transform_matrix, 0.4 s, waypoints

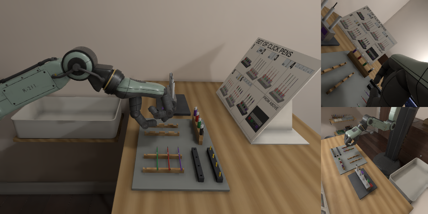R 670 -46 907, 34 -20 -92, 94 7 34, 4, tips 22 40 129, 24 73 130, 8 52 90, -13 48 80. Camera 544 -578 1225, 20 88 -43, 98 -21 3
matrix: 0.006 0.940 0.342 0.670 0.978 0.065 -0.196 -0.046 -0.207 0.336 -0.919 0.907; gripper: 0.004; thumb: 0.022 0.040 0.129; index: 0.024 0.073 0.130; middle: 0.008 0.052 0.090; ring: -0.013 0.048 0.080

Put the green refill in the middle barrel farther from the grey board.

matrix: 0.176 0.962 0.208 0.647 0.978 -0.195 0.075 -0.131 0.113 0.190 -0.975 0.873; gripper: 0.003
